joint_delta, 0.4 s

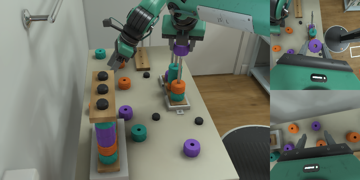R joints 98 5 -112 69 -104 57 67, 773 48 99, 52 6 -85, 12 -99 0, 64. L joints 120 49 -115 108 133 -62 127, 538 151 241, -8 -52 -85, -99 14 0, 46. Torso joints 527. Base. Camera 645 881 616, 4 -80 -59, -100 -4 -2

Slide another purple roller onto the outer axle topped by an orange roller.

R453467499388509466432500 L501469512506502518533490 T501 B500500500
